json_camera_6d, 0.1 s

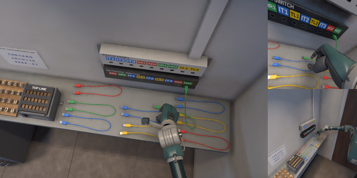R 115 111 1142, -23 17 96, 42 -87 25, 10, tips 15 29 125, 15 65 126, 6 44 74, -10 41 66, -22 39 59. Base. Camera 2076, 0 -38 -93
{"arm": {"position": [0.115, 0.111, 1.142], "rotation": [-0.878, -0.461, -0.132, 0.420, -0.872, 0.252], "gripper": 0.010, "thumb": [0.015, 0.029, 0.125], "index": [0.015, 0.065, 0.126], "middle": [0.006, 0.044, 0.074], "ring": [-0.010, 0.041, 0.066], "little": [-0.022, 0.039, 0.059]}, "base": [0.000, 0.000, 0.000]}

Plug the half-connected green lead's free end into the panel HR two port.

{"arm": {"position": [0.111, 0.101, 1.171], "rotation": [-0.930, -0.353, -0.100, 0.307, -0.898, 0.316], "gripper": 0.010, "thumb": [0.015, 0.029, 0.125], "index": [0.015, 0.064, 0.126], "middle": [0.006, 0.044, 0.074], "ring": [-0.010, 0.040, 0.066], "little": [-0.022, 0.039, 0.060]}, "base": [0.000, 0.000, 0.000]}
